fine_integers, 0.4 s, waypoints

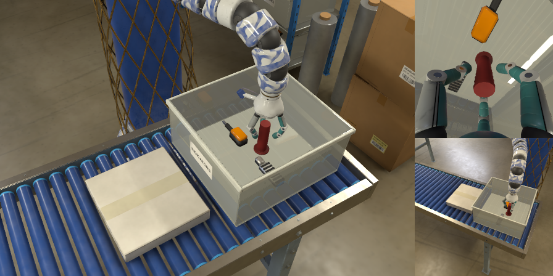R 751 -8 902, 0 0 -100, 0 100 0, 53, tips 0 -34 147, 30 17 146, -30 18 146. Camera 1404 -637 1818, -57 37 -73, 53 85 1
75073,-839,90167,-10,-31385,-16,5303,0,-3402,14668,2995,1740,14650,-3018,1751,14634

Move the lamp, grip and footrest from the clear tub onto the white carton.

75036,-852,90178,4,-31382,-4,2227,0,-2030,14663,1794,1037,14646,-1828,1054,14631
